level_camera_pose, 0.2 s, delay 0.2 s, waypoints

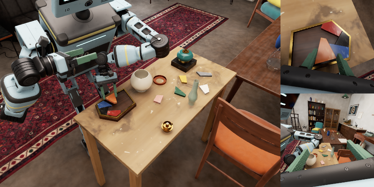R -194 466 684, 81 7 59, 57 -34 -75, 110. L -168 881 887, 15 86 -49, -96 0 -29, 55. Base. Camera 1725, 0 70 72, 100 0 0
R451616421581507559557466425110 L458720472515586451404500471055 B500500500

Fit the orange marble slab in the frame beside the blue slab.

L456722473515586452404500471045 B499500500
